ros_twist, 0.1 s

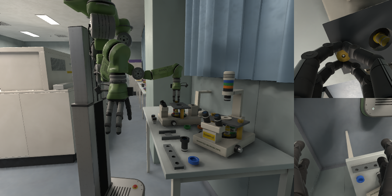R 233 -446 1006, 0 0 -100, 0 100 0, 126, tips 18 -74 147, 18 74 147, -18 74 147, -18 -74 147. L 476 276 956, 0 0 -100, -10 -99 0, 0, tips 19 4 146, 18 -6 146, -18 -5 146, -18 5 147. Base. Camera 410 -980 1195, -14 98 -17, 99 14 -2

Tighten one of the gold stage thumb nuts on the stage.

right_twist: {linear: {x: 0.000, y: 0.000, z: 0.000}, angular: {x: 0.00, y: 0.00, z: 0.00}}
right_gripper: {position: 0.126}
right_thumb: {thumb_x: 0.000, thumb_y: 0.000, thumb_z: 0.000}
right_index: {index_x: 0.000, index_y: 0.000, index_z: 0.000}
right_middle: {middle_x: 0.000, middle_y: 0.000, middle_z: 0.000}
right_ring: {ring_x: 0.000, ring_y: 0.000, ring_z: 0.000}
left_twist: {linear: {x: -0.001, y: -0.004, z: 0.009}, angular: {x: 0.00, y: 0.00, z: 1.98}}
left_gripper: {position: 0.000}
left_thumb: {thumb_x: 0.004, thumb_y: 0.092, thumb_z: 0.030}
left_index: {index_x: 0.000, index_y: -0.124, index_z: 0.050}
left_middle: {middle_x: 0.000, middle_y: -0.121, middle_z: 0.045}
left_ring: {ring_x: 0.000, ring_y: 0.125, ring_z: 0.050}
cmd_vel: {linear: {x: 0.000, y: 0.000}, angular: {z: 0.00}}
